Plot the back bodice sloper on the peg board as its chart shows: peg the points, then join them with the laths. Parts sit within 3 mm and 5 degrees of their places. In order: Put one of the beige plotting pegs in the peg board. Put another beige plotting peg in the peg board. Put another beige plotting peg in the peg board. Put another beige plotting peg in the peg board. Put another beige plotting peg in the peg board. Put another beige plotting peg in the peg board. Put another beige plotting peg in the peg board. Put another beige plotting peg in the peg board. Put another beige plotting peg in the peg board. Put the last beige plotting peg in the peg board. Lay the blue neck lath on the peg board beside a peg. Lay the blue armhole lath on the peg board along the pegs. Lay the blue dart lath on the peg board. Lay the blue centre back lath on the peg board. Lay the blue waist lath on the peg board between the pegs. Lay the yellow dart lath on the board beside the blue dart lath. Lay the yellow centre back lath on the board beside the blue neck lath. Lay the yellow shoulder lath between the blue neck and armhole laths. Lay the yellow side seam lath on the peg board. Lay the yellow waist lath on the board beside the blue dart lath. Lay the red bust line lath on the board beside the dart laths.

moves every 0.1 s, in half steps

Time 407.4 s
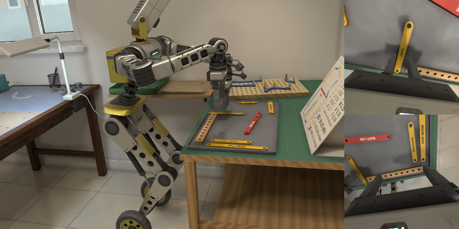C519 R540602560500600500470500405110e471564546 L553628620500600501470500405030e542578691

hold
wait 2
L500516500
L500532500499502498500
L499538498
L500536500
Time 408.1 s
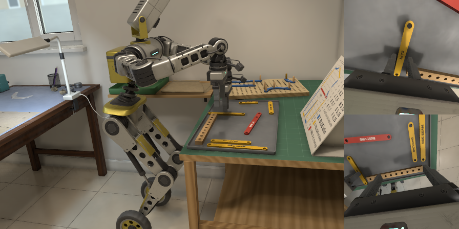C519 R540602560500600500470500405110e471564546 L553634620500600500470500405030e542581692

L500530500
L500522500
L500512500
hold
L500500500
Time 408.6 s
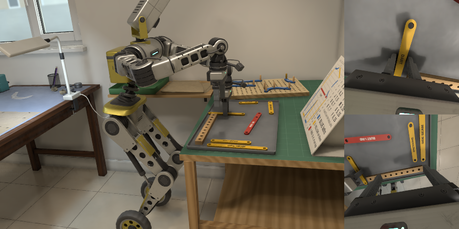C519 R540602560500600500470500405110e471564546 L553639620500600500469500405030e541583692

L500500500500500500470
hold
hold
hold
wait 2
L500476500
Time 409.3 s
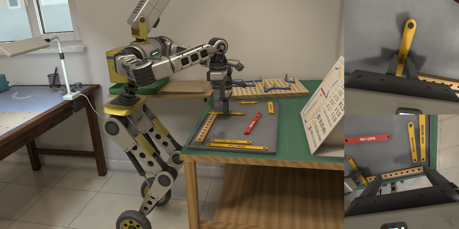C519 R540602560500600500470500405110e471564546 L553639620500600500469500405020e541583692

L500450500
L504426507500506500500
L508414519500516500500
L516434541501536502500
L524464563501554502500
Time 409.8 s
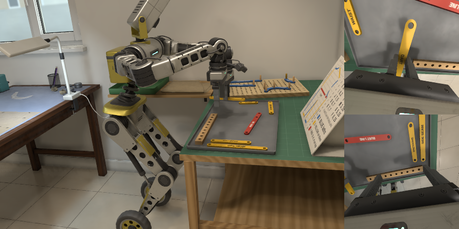C519 R540602560500600500470500405110e471564546 L556620627500600500451500413020e544574696

L528486573501560502500
L528496573500562500500
L529500572500562500500
L529502572501562502500
L528502573501562502500
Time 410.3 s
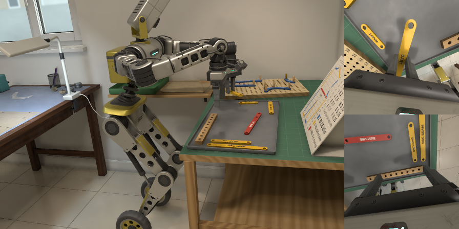C519 R540602560500600500470500405110e471564546 L564619647500600500411500455020e548573715

L528500573500562500500
L528500573500562500500
L528500571500562500500
L529500572500562500500
L528500573500564500500
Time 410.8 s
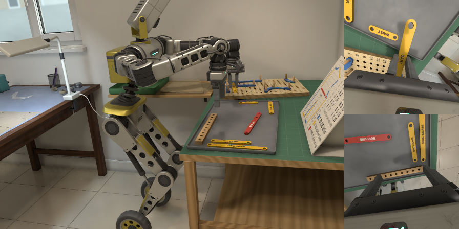C519 R540602560500600500470500405110e471564546 L571619667500600499401500512020e547573734

L528500573502564499500
L529500572502562499500
L529500572501562502500
L529500572501562502500
L528500573500562500500
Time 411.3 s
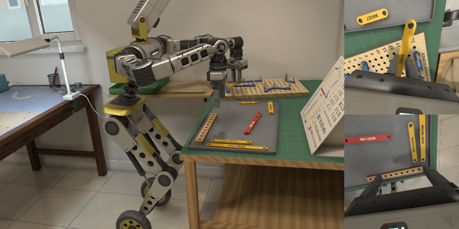C519 R540602560500600500470500405110e471564546 L578619686500600500421500561020e543571748

L528500573500562500500
L528500571500562500500
L527500569500560500500
L524500563502556499500
L521500556502550499500
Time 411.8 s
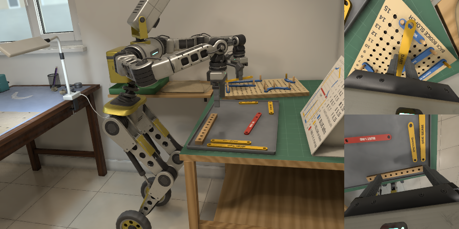C519 R540602560500600500470500405110e471564546 L585620705500600500466500594020e538571759

L519498547500540500500
L517500538500532500500
L511510525502524499500
L504518515502514499500
L502512506
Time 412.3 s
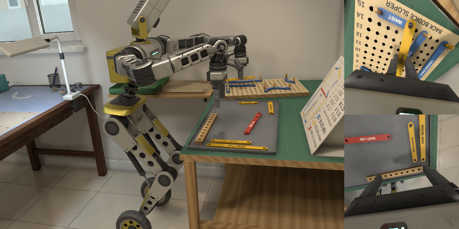C519 R540602560500600500470500405110e471564546 L588622714500600500494500600020e535571763

L501504502
hold
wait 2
L500506500
L500512500498502501500
L500516500
